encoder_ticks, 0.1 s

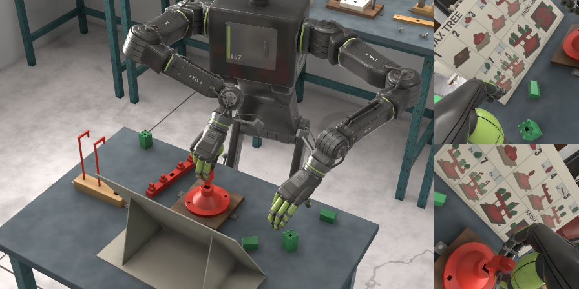R joints 103 7 -111 99 65 -85 102, 485 0 133, -4 -17 -99, 98 -18 -1, 19, tips 16 28 124, 24 62 125, 7 62 125, -10 42 56, -22 41 51. L joints 91 56 -98 87 98 -47 -12, 565 261 132, -1 1 -100, -76 65 1, 96, tips 15 12 123, 21 -106 124, 4 -106 125, -13 -107 122, -28 -104 102. Torso joints 469. Base. Camera 1808 512 1327, -74 -27 -61, -34 94 -1
3219,2130,783,3171,2792,1080,3211,19,16,28,124,24,62,125,7,62,125,-10,42,56,-22,41,51,3080,2681,936,3040,3160,1512,1912,96,15,12,123,21,-106,124,4,-106,125,-13,-107,122,-28,-104,102,469,0,0,2048

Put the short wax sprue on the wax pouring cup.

3214,2130,781,3169,2786,1083,3213,4,17,45,119,23,55,122,6,52,122,-10,42,56,-21,41,51,3080,2682,936,3040,3160,1512,1912,96,15,12,123,21,-106,124,4,-106,125,-13,-107,122,-28,-104,102,469,0,0,2048
